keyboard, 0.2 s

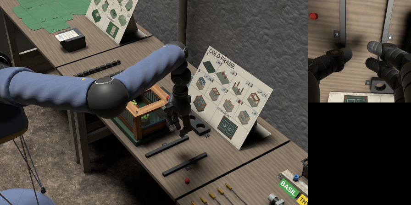R 91 1296 1503, -1 100 0, -55 -1 84, 22, tips 0 -23 177, 15 21 178, -15 21 178. Base. Camera 2237, 0 61 79, 100 1 0

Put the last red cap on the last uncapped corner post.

> d11 f28 s49 x1
